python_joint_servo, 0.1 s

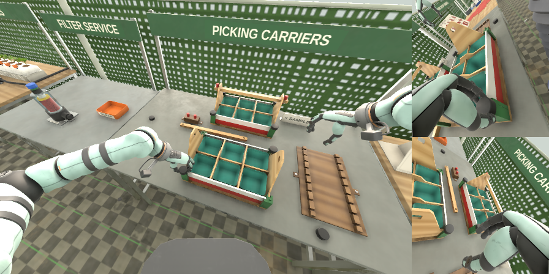R joints 89 110 -87 123 106 -48 28, 437 -359 242, 0 0 -100, 94 35 0, 45, tips 12 10 105, 18 68 106, 3 68 106. L joints 50 54 -53 117 94 -68 3, 402 86 84, 0 0 -100, -18 98 0, 26, tips 13 -20 105, 19 -58 105, 4 -58 105. Torso joints 254. Base. Head 0 42. Camera 135 -1 578, 66 0 -75, 0 -100 0
right.servo_j([1.560, 1.916, -1.514, 2.153, 1.844, -0.846, 0.496])
right.gripper.move(0.045)
right.move_thumb(0.012, 0.010, 0.105)
right.move_index(0.018, 0.068, 0.106)
right.move_middle(0.003, 0.068, 0.106)
left.servo_j([0.874, 0.936, -0.925, 2.040, 1.640, -1.181, 0.051])
left.gripper.move(0.026)
left.move_thumb(0.013, -0.020, 0.105)
left.move_index(0.019, -0.058, 0.105)
left.move_middle(0.004, -0.058, 0.105)
torso.move(0.254)
base.move(0.000, 0.000, 0.000)
head.move(-0.001, 0.734)

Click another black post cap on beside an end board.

right.servo_j([1.560, 1.917, -1.514, 2.155, 1.843, -0.845, 0.497])
right.move_middle(0.003, 0.067, 0.106)
left.servo_j([0.882, 0.941, -0.922, 2.048, 1.648, -1.185, 0.059])
left.gripper.move(0.011)
left.move_thumb(0.014, -0.040, 0.099)
left.move_index(0.018, -0.045, 0.101)
left.move_middle(0.004, -0.051, 0.103)
